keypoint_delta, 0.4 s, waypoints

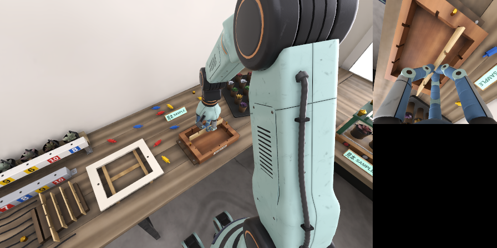R 86 597 461, 1 100 -2, -55 2 83, 0, tips 0 -9 146, 5 5 146, -5 5 145. Base. Camera 657, 0 78 63, 100 0 0

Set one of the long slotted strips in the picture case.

R500508500513500480486501521t500523485i475484478m526484478 B500500500
